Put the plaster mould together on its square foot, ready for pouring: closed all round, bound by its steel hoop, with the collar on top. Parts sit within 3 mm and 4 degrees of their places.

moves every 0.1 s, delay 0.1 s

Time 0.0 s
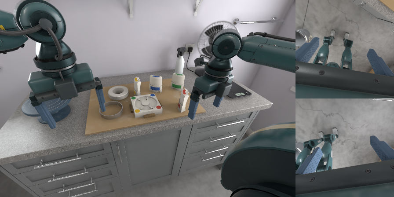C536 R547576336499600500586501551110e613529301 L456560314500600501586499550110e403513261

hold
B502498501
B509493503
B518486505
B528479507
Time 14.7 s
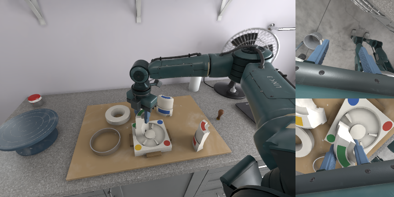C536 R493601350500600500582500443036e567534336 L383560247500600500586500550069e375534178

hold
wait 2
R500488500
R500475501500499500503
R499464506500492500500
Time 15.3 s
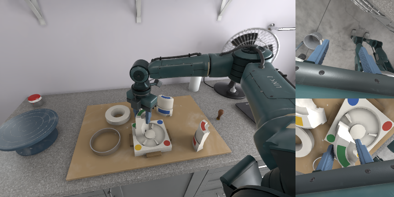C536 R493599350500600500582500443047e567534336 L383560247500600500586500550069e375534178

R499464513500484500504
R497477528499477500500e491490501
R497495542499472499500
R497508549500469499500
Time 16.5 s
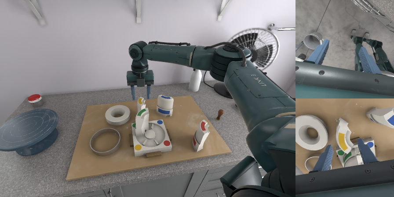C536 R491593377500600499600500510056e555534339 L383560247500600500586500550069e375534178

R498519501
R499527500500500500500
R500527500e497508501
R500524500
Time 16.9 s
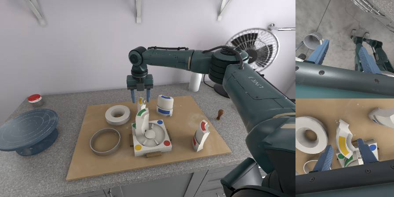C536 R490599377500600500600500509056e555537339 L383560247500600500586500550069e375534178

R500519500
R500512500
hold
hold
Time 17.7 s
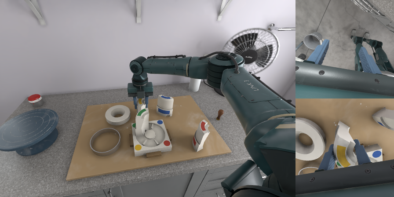C536 R490608377500600500600500509037e554540339 L383560247500600500586500550069e375534178

hold
hold
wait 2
R500488500500498500500
R499475498500495500500
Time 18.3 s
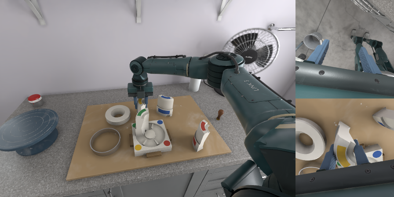C536 R490607377500600500600500509036e554540339 L383560247500600500586500550069e375534178

R490466488500489500500
R482469475500484500500
R473479464500482500500
R469490459500483500500e489493500
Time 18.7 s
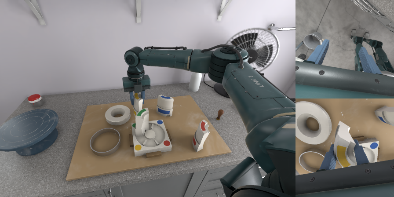C536 R486595371500600500596500527036e554535339 L383560247500600500586500550069e375534178

R468498455500484500500e485493500
R468498455500484500500
R468498456500485500500
R471498456500484500500
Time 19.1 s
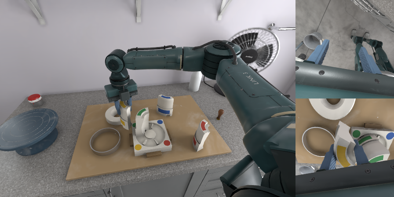C536 R473594352500600500588500548036e548532339 L383559247500600500586500550069e375534178

R488499457500483500500
R508500459499481500500
R529500466499482500500e529497500
R543501475499484500500e540496498
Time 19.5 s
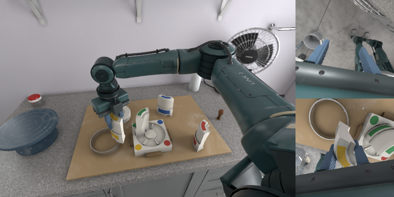C536 R471594335500600500572500569036e545532339 L383559247500600500586500550069e375534178

R549503486500486500500
R547505495500488500500
R535505507499493500500
R523505514499497499500
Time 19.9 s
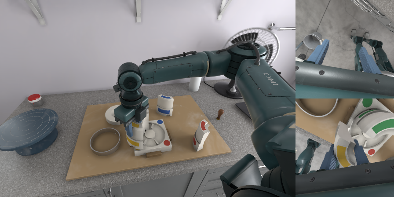C536 R487595330499600501559500581036e563532337 L383559247500600500586500550069e375534178

R511503512
hold
hold
hold
R504501504
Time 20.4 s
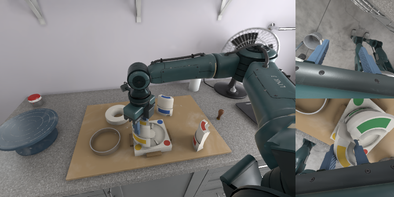C536 R493596333500600500557500582036e568533336 L383559247500600500586500550069e375534178

R508503506
R508505506499500500500
R505506504
R502507502
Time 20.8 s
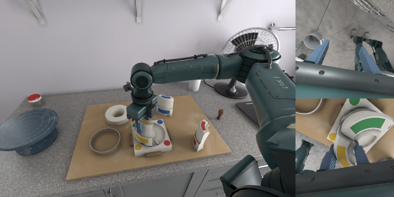C536 R495598335500600500557500582036e571534335 L383559247500600500586500550069e375534178

R501507501
R500504500
R500501500
hold
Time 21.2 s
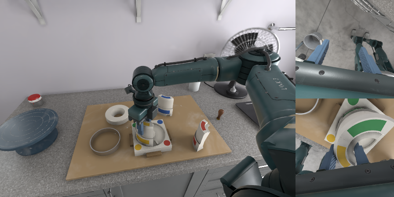C536 R496600336500600499557501582036e571536335 L383559247500600500586500550069e375534178

hold
R500501500500500500511
hold
hold
hold
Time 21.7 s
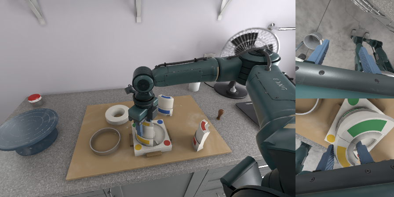C536 R496601336500600499557501582047e571536335 L383559247500600500586500550069e375534178

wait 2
R500486500
R501471500500502500500
R509463500500510501500e513483494
R521466500500520500503
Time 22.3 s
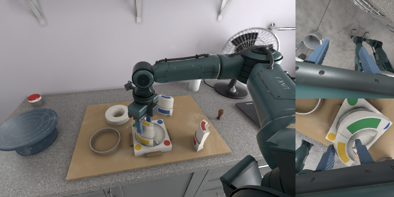C536 R496595336500600499558501582047e572534335 L383559247500600500586500550069e375534178

R538479501500528500500
R550494501500532500504
R557503501499533500500
R557505501499533499500
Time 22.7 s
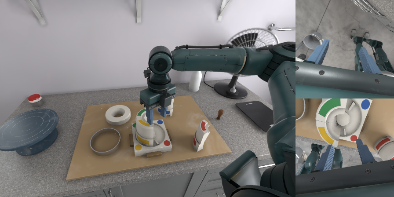C536 R510586337499600500583501556051e586532328 L383560247500600500586500550069e376534178

R556507501500533499500
R556509501500533499504
R556510501499533500500
R554510501500531500500
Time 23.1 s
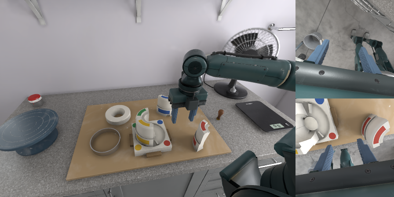C536 R534589337499600500599501512055e605537313 L383560247500600500586500550069e375534178

R544509500500525499500
R532506500500519499500
R517503501500510499500
hold
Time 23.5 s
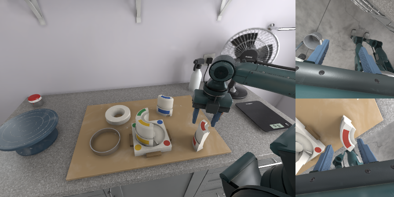C536 R552592338499600500597501474055e616542298 L383560247500600500586500550069e375534178

R500500500500500500500
hold
R500501500
R499509501500500499500
R499518503
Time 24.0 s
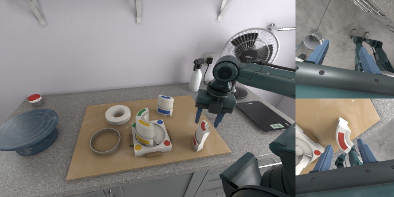C536 R553593338499600500596501471055e617542296 L383560247500600500586500550069e375534178

R499524502
R500526501
R500524500
R500520500
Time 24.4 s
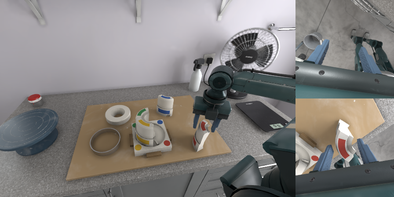C536 R553602339500600499596500471055e616542298 L383560247500600500586500550069e375534178

R500512500
hold
hold
R500499500500500500460
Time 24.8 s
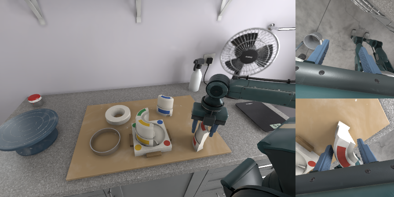C536 R553607339500600499596500471055e616542298 L383560247500600500586500550069e375534178

R500499500500500499460
R500500500500500500460
R500500500500500500460
R501500500500500500490
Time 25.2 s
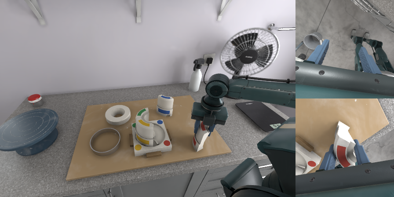C536 R553607339500600499596500471037e616542298 L383560247500600500586500550069e375534178

R501500500500500499490
R501500500500500500490
hold
hold
R500500500500500499500
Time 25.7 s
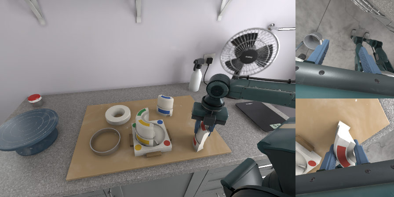C536 R553607339499600500596501471036e616542298 L383560247500600500586500550069e375534178

hold
hold
hold
R500489500500491500500
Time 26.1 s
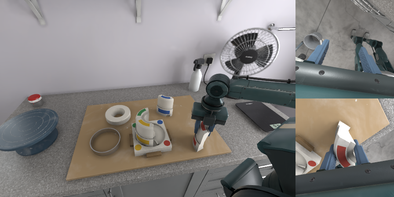C536 R553607339500600500596500471036e616542298 L383560247500600500586500550069e375534178

R499478500500481500500
R496473500500469500500
R492475499500459500500
R486481498500454500500
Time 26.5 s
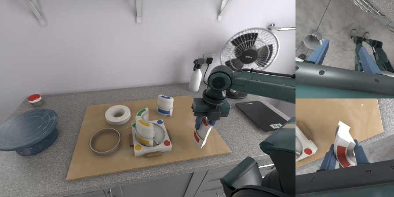C536 R552599339500600500600500504036e616541298 L383560247500600500586500550069e375534178

R481487498500452500500
R476493497500452500500
R472497497499453500500
R469499497499453500500e483494524
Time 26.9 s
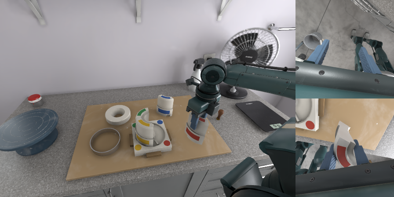C536 R544594337500600500575500566036e613540303 L383560247500600500586500550069e375534178

R469499497500452500500e481492524 Le501497499
R470500496500453501500e481492523 Le501498499
R470499496500452501500e478493522
R470499496500453500500e477492522
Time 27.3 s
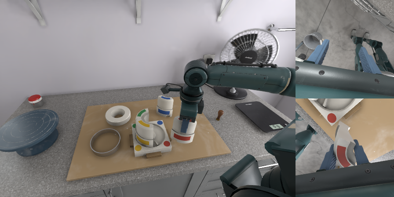C536 R531596336500600500517500599036e605539314 L383561247500600500586500550069e375534178

R470499497500453500500
R471500500500453500500
R473502503500453500500
R475504507500456500500
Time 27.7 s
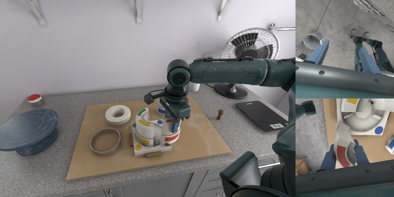C536 R519595335500600500451500587036e595535323 L383560247500600500586500550069e375534178

R479504508499461500500
R488503506500476500500
hold
R500499500
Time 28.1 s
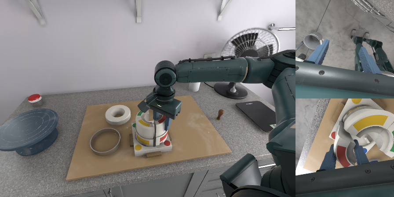C536 R512597337501600500418500557036e587535328 L383560247500600500586500550069e376534178

hold
R499499500
R496502502499500500500
R494504503
